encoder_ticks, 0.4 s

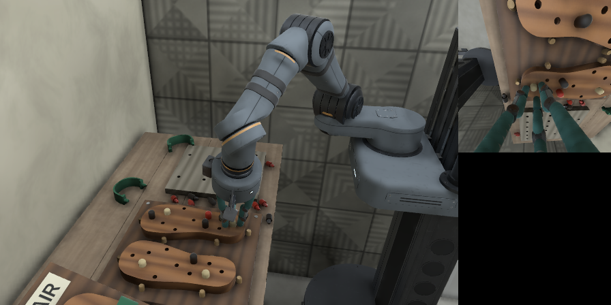R joints 0 -60 38 90 -35 76 91, 448 271 42, 9 -28 -96, 72 68 -13, 27. Torso joints 694. Camera 340 926 648, 15 -83 -54, -98 -17 0
2052,1362,2482,3072,1650,2909,3088,27,694

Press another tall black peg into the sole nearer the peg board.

2084,1345,2416,3114,1687,2911,3020,28,694
